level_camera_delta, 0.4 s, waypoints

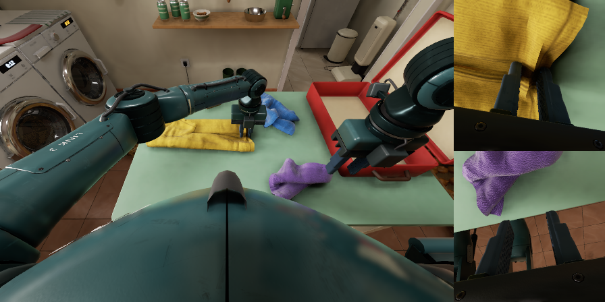R 245 313 181, -1 100 0, 100 1 -1, 37. L 70 479 423, 0 100 2, 100 0 -2, 18. Base. Head 0 54. Camera 495, 0 81 58, 100 0 0

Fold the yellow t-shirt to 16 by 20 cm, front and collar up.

R500500500 L495504499500500501492 B500500500 E501500
